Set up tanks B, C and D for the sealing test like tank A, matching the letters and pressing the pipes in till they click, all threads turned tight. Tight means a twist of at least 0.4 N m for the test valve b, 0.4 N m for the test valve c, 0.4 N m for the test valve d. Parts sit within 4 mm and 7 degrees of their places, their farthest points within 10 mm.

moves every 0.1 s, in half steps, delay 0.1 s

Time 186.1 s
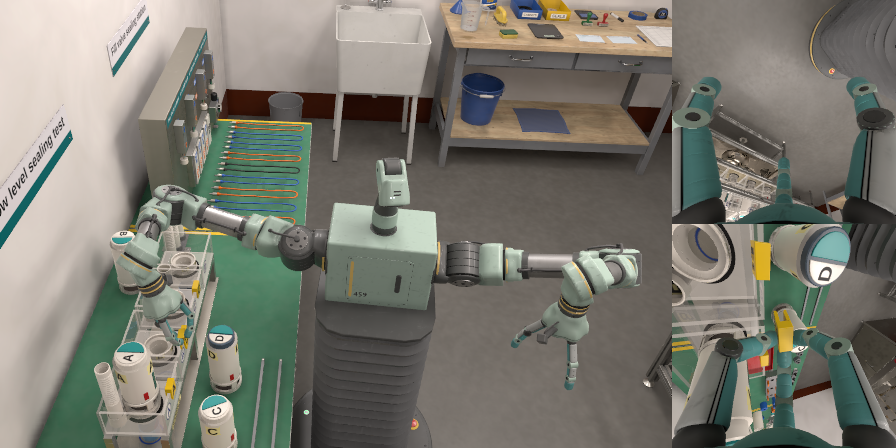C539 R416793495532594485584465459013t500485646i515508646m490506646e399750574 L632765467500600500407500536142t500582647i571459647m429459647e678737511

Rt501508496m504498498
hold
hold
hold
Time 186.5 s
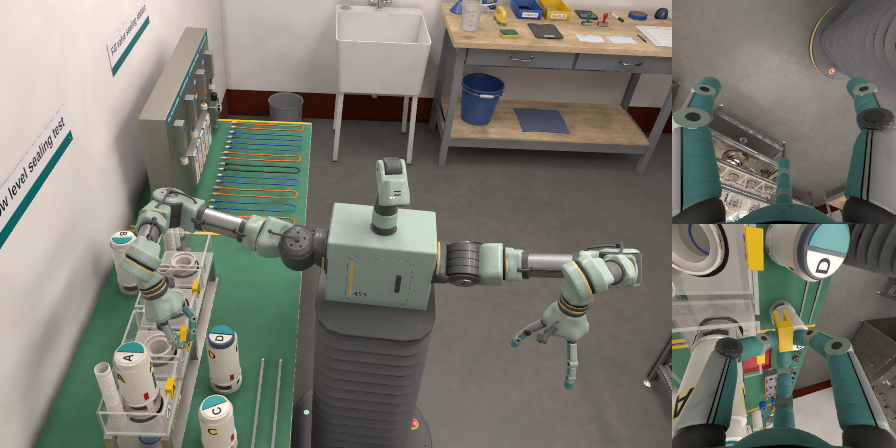C539 R417793494532593485584464459013t500485646i515508646m489506646e399751572 L632765467500600500407500536142t500582647i571459647m429459647e678737511

hold
R499498502
hold
Rt501508496m503498498
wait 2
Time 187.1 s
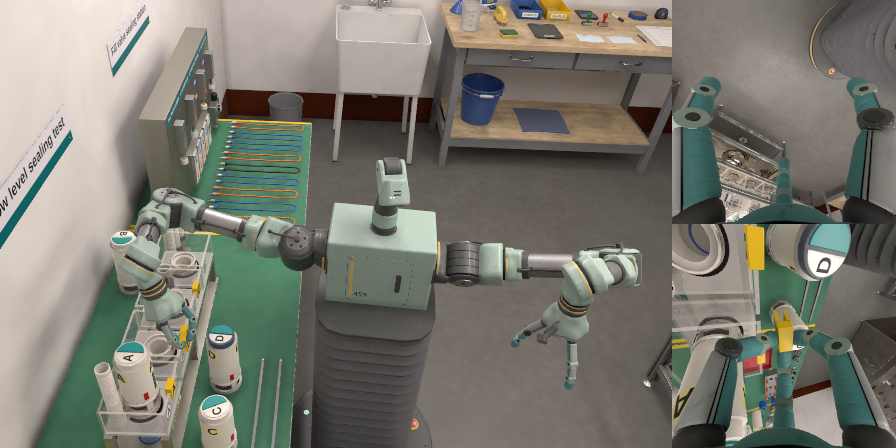C539 R417793494532593485584464459014t500485646i515508646m489506645e399751572 L632765467500600500407500536142t500582647i571459647m429459647e678737511

R501494503 L501494503
R501484503e499490497 L501486503e500486500
R501470503e499474497 L501470503e500470500
R500452500e499458497 L501452503e498454499
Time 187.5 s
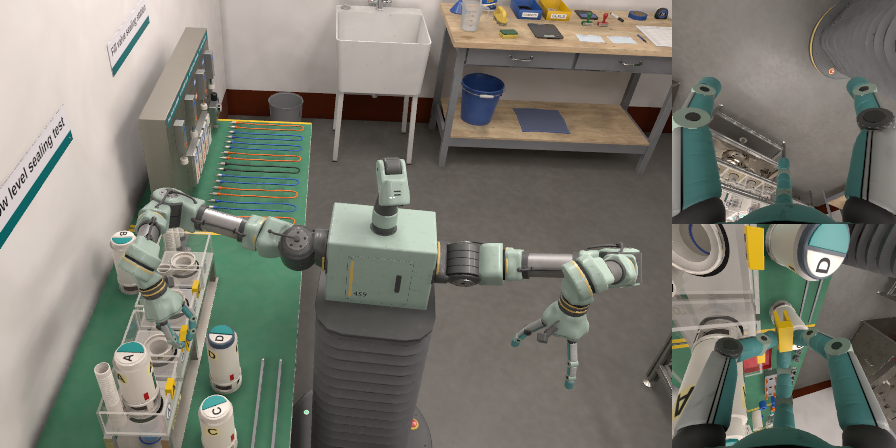C539 R417791494532593485584464459014t500485646i515508646m489506645e398750572 L632764467500600500407500536142t500582647i571459647m429459647e678736511

R502440501t501508496i491491494m502498499e498450495 L501438503e496444498
R502438501e498450495 L501438503e496444498
R501442503e497452496 L502442501e499446497
R501442503e499448497 L502444501e501446498
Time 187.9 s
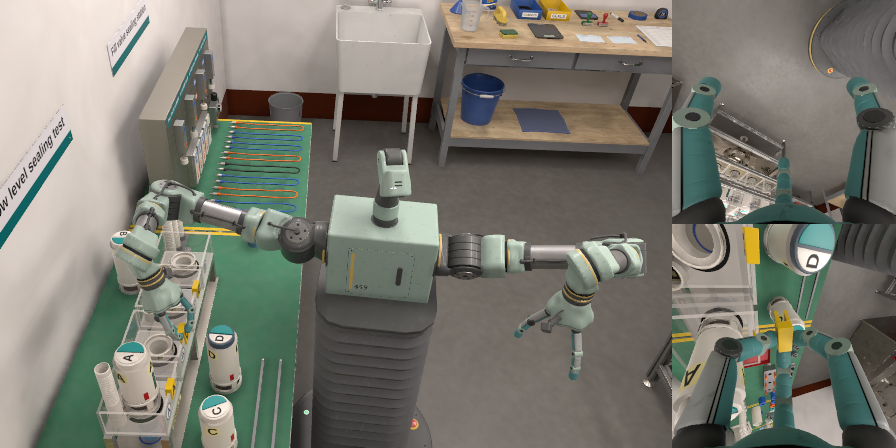C539 R417783494532593485584464459014t500485646i514508646m489506646e398744572 L632756467500600500407500536142t500582647i571459647m429459647e678729511

R501442503t501507497i493492496m502500500e498444499 L502444501e501444498
R501438503t501506498i495494497m501500500e499440497 L503440504e500440500
R501438503e499442497 L503438504e500440500
R501440503t501507497i494493496e499442497 L503440504e500440500
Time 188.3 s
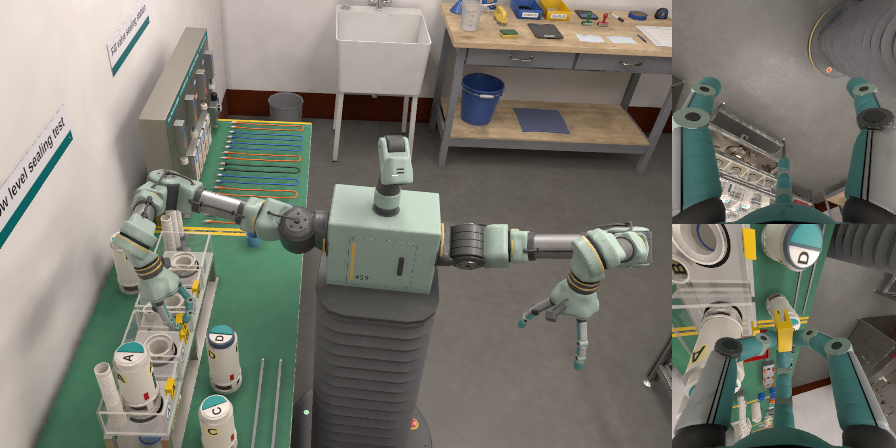C539 R417773494532593485584464459014t500484647i514508646m488506646e398733572 L632746467500600500407500536142t500582647i571459647m429459647e678718511

R501440503e499442497 L501440503e499440497
R502440501e499440497 L501440503e499440497
R502440501e499440497 L501440503e499442497
R501444503e499444497 L501444503e501444498
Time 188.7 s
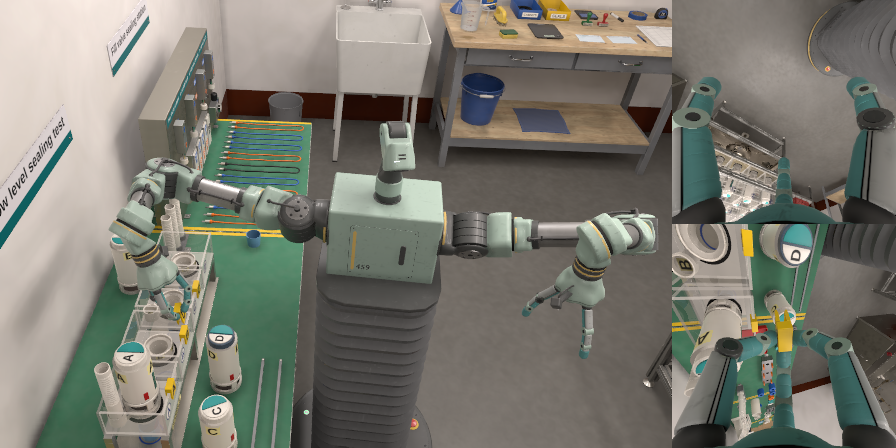C539 R417765494532593485584464459014t500484647i514508646m488506646e398726572 L632738467500600500407500536142t500582647i571459647m429459647e678712511

R501454503e500444500 L501454503e503450499
R501468503 L501470503
hold
hold
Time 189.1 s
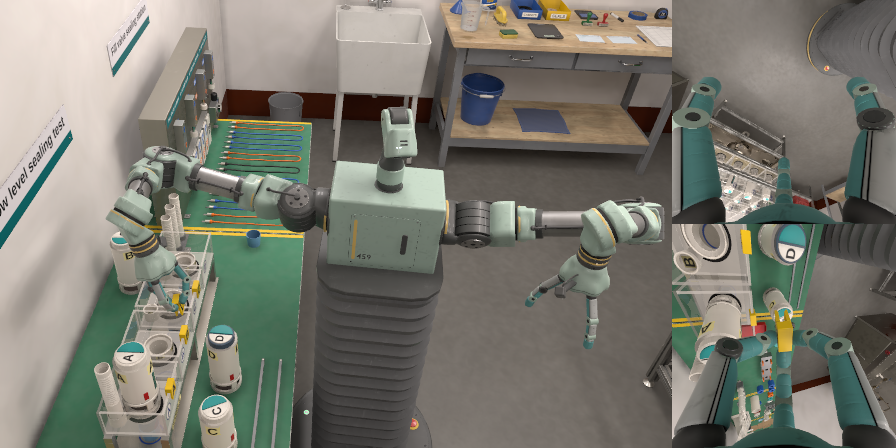C539 R417759494532593485584464459014t500484647i514508646m488506646e398717572 L632731467500600500407500536142t500582647i571459647m429459647e678703511

hold
hold
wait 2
B500501495
B499503484
